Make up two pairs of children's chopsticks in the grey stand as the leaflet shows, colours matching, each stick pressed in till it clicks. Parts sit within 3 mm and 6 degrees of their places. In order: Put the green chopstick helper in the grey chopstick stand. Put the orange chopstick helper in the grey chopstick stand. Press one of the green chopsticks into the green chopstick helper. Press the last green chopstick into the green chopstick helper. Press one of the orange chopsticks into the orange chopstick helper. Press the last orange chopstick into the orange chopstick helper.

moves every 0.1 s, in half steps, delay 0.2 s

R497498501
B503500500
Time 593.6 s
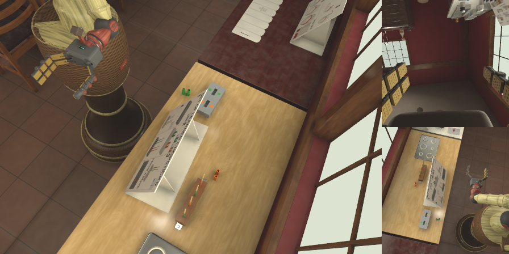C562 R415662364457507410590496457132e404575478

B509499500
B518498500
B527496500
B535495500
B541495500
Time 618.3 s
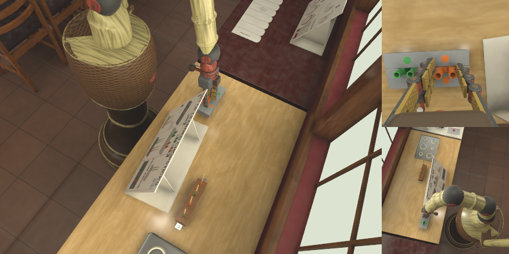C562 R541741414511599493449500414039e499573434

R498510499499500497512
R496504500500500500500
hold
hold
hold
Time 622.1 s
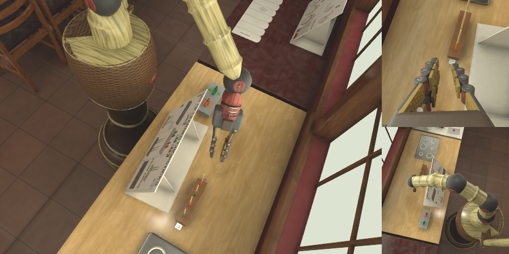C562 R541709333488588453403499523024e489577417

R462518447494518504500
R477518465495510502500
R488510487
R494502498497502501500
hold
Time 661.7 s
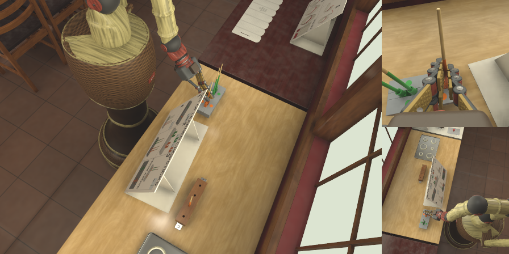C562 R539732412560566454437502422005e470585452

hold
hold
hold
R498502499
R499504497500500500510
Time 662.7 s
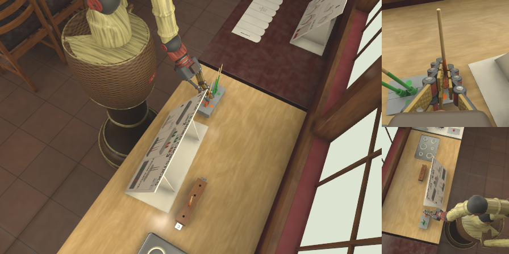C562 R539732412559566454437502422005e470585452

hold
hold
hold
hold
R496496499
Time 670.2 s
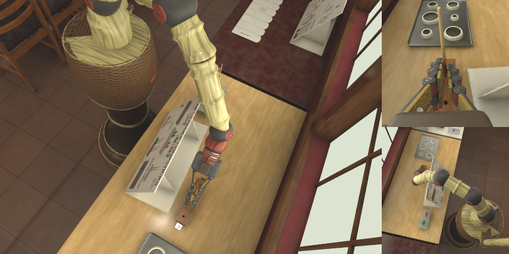C562 R520732299466561428410501543005e501603394

R519398561500486500500
R521402573500480500500e472426568
R520410581499476502500
R521416585501474503500
R525420587502470501500
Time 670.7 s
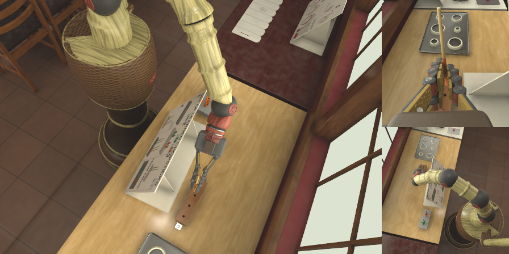C562 R524709309474561425406501534005e494583407

R525426591502468501500
R525430595500466500500
R524434599500466500500
R523438601502466501500
R523442603502464501500
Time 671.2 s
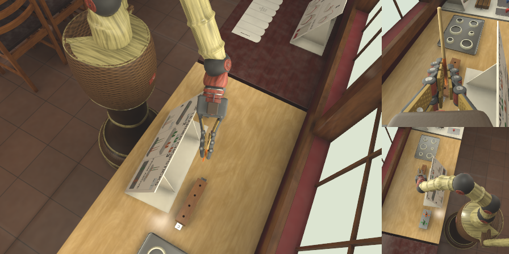C562 R530689331494561421400500508005e482564427

R524448606502462501500
R522456609500462500500
R519462612500462500500
R516468613502462501500
R514476615502462501500
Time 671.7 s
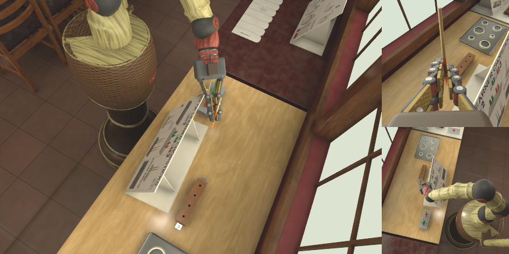C562 R537676357518561423403500477005e465553445

R513484616502464501500
R511496618502464501500
R506506618503464499500
R502520617503466499500e453508523
R497532614503468499500
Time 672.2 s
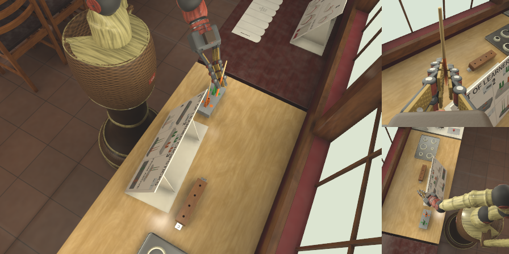C562 R541671386541561432414499448005e449548457

R493548607502470501500
R490560599502472501500
R486578587502476501500
R482590575502482501500
R482600557502488501500
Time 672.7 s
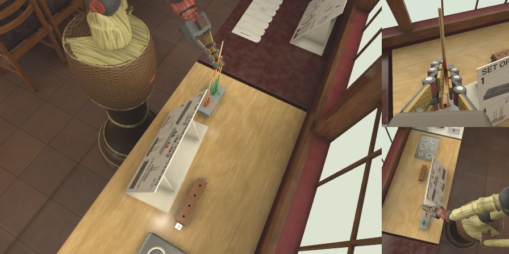C562 R541680413557561445430500428005e442552461

R484606543
R490612522
R496612500
R506600479
R514580465
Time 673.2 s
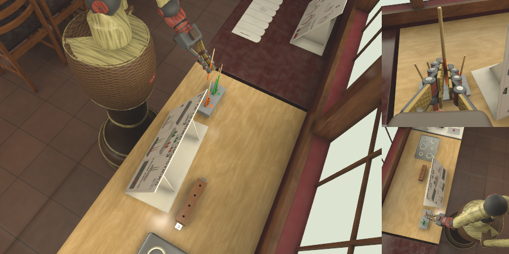C562 R538702426561561450436499423005e460564462

R519552462
R517530468
R510512480
hold
hold
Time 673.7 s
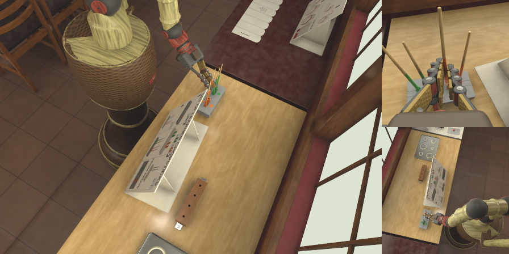C562 R541723420561562450437500422005e475578457

hold
hold
hold
hold
R497498497
hold
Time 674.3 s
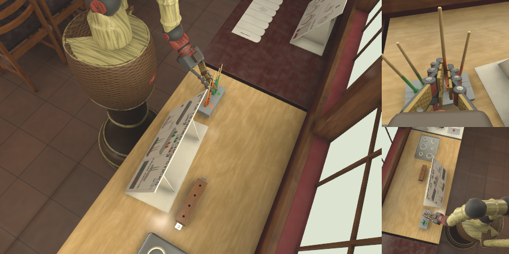C562 R542724419561562450437500422005e476579456

hold
hold
R495500496501500498500
R493502495501500496500
R493504495
R494504498
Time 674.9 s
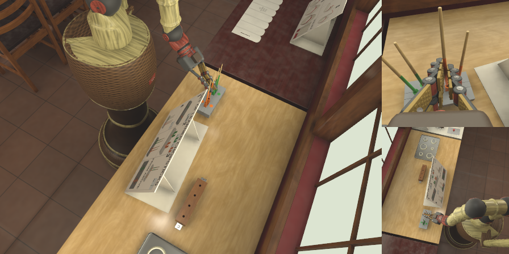C562 R541725418561562451437501423005e476579456

R496508499
R498512499
R498518499
R498522499
R496524499
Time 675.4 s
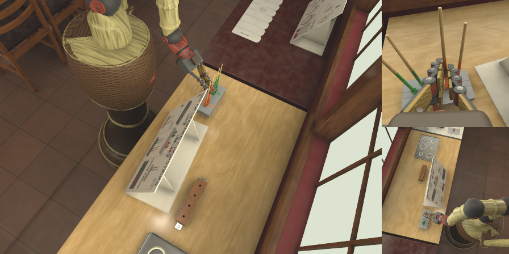C562 R541727418562561451437501423005e478581455

R496526499500500500500
R496520499
R496520499
hold
R494510500
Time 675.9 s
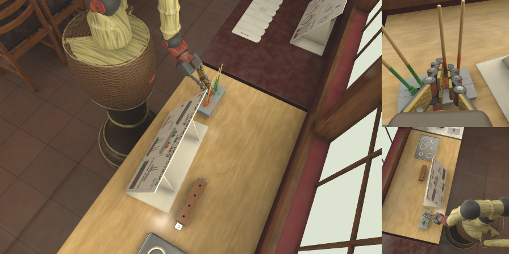C562 R541732418562560450437501423005e482586455

R494502500
R494492500
hold
R494492500
hold
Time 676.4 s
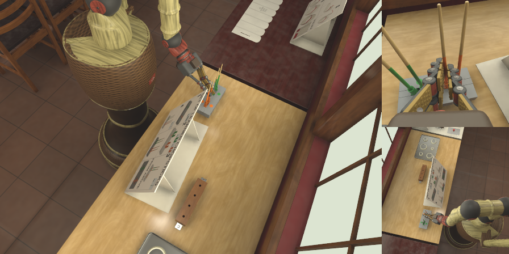C562 R541731418562561450437501423005e481586455

hold
hold
hold
R498500499
R498502499500500500510
R498502499500500500505
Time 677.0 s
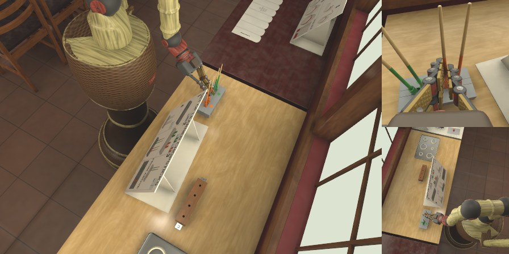C562 R541731418562561450437501423005e481585455

hold
hold
R496496500
R483492511
R468488522
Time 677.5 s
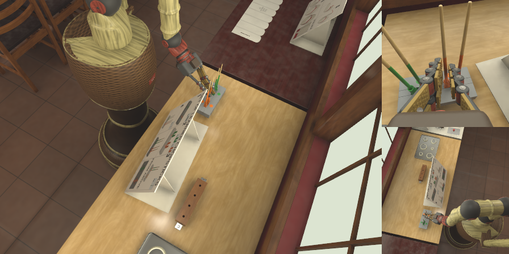C562 R541732418562561450437501423011e481586455

R456482532
R450474534501500498540
R454452531501500498540
R460434527500500500540
R467422524500500500540
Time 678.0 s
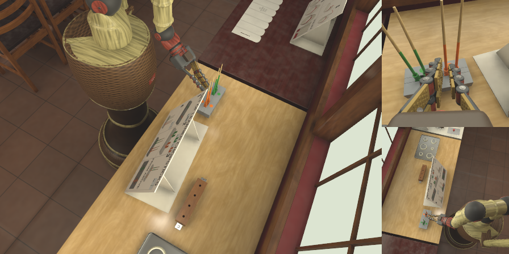C562 R532728425562561451437502422011e477582459

R471424521500500500540
R477440515500500500540
R484458509500502500540
R492480503500502500540
R497490501500500500540
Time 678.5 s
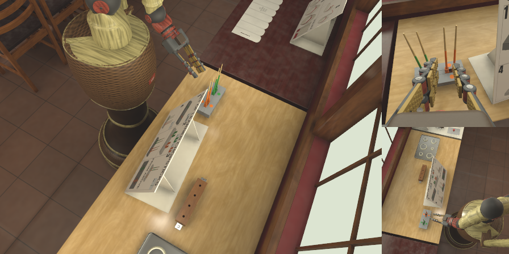C562 R525711431562561451437502422032e461567463

R498498499500500500540
R496496499500500500536
hold
hold
Re473512498
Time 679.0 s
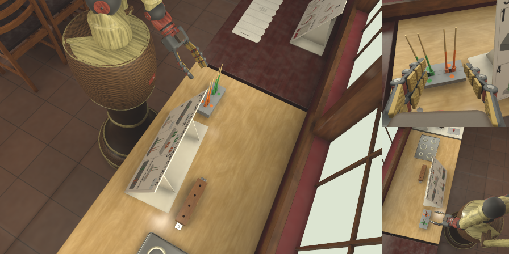C562 R525710431562561451437501422077e458565464

Re473512498
hold
R496498499
hold
hold
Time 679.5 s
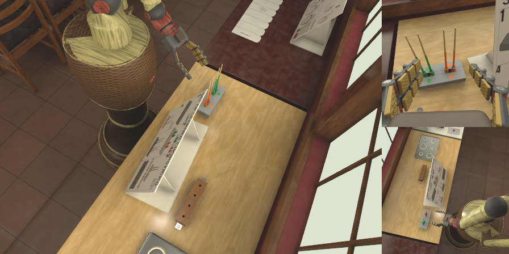C562 R525710431562561450437501422090e455566463

hold
hold
hold
hold
hold
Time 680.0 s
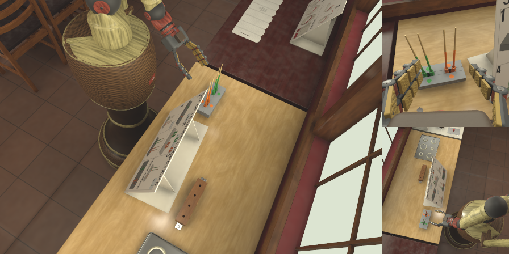C562 R525710431562561451437501422090e455566463

hold
hold
hold
hold
hold
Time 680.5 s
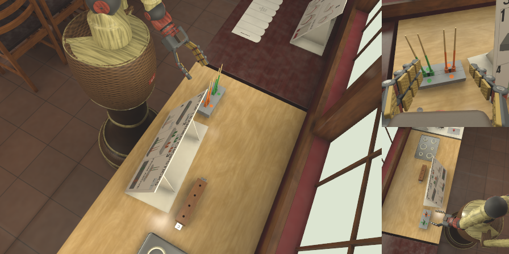C562 R525710431562561451437501422090e455566463

done
